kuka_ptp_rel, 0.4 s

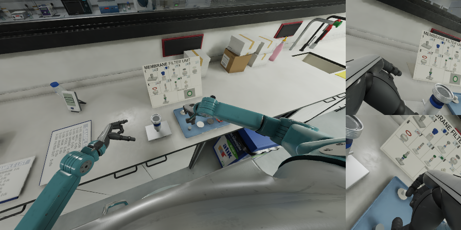R joints 28 49 -49 112 23 -65 52, 449 -243 110, 0 1 -100, 100 3 0, 31, tips 15 15 107, 16 78 108, 6 43 74. L joints 4 32 -29 114 32 -32 69, 435 81 174, 17 -85 -50, -98 -19 0, 72, tips 15 12 123, 16 -106 124, 6 -44 74. Torso joints 503. Base. Camera 92 -25 653, 59 -20 -78, -33 -95 0

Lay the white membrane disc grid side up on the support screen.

R: PTP_REL {A1 -7.26, A2 8.16, A3 2.17, A4 -5.87, A5 1.83, A6 14.59, A7 -1.37}
R: GRIP(30.5)
L: GRIP(71.6)
